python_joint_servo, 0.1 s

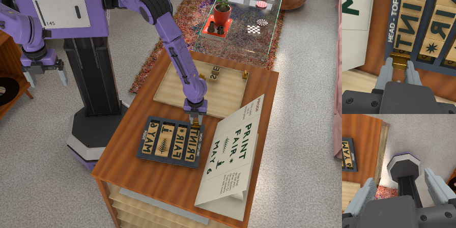R joints 133 10 60 83 107 96 -152, 489 -1 412, 0 0 -100, 0 -100 0, 94. L joints 117 22 -24 89 26 -28 -56, 446 529 78, 2 10 -99, -27 -96 -10, 25. Torso joints 793. Base. Camera 1226 341 1156, -61 6 -79, 8 100 1
right.servo_j([2.330, 0.167, 1.048, 1.442, 1.865, 1.673, -2.651])
right.gripper.move(0.094)
left.servo_j([2.042, 0.389, -0.420, 1.546, 0.457, -0.482, -0.978])
left.gripper.move(0.025)
torso.move(0.793)
base.move(0.000, 0.000, 0.000)

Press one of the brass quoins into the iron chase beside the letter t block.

left.servo_j([2.000, 0.400, -0.399, 1.522, 0.456, -0.463, -0.981])
left.gripper.move(0.000)
